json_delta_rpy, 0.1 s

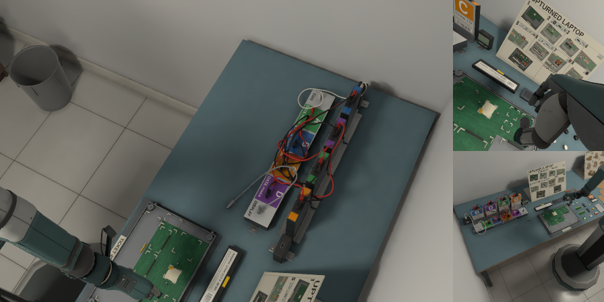R 153 -417 152, 16 11 -98, -7 -99 -12, 15, tips 17 25 107, 17 68 108, 6 43 75. Base. Camera 49 -811 1431, 36 27 -89, 47 -88 -7

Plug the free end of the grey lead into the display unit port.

{"base": {"forward": 25.9, "left": 0.0, "turn_left": 0.0}}
